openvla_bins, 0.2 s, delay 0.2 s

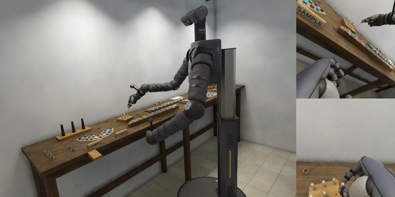R -162 66 1637, -42 91 5, -40 -23 88, 0, tips 15 36 124, 16 57 125, 7 44 64, -10 42 57, -21 41 52. L 69 227 1296, 65 2 76, 76 -15 -64, 28, tips 16 -17 107, 17 -77 108, 6 -44 74, -10 -40 66, -21 -39 60. Base. Camera 521, -9 -97 -22

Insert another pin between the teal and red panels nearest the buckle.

164 124 130 162 105 128 0 128 128 128 128 128 128 128 129 128 127 129 127 127 129 127 128 128 128 128 128 128 75 128 128 128 128 128 128 128 128 128 128 128 128 128 128 128 128 128 128
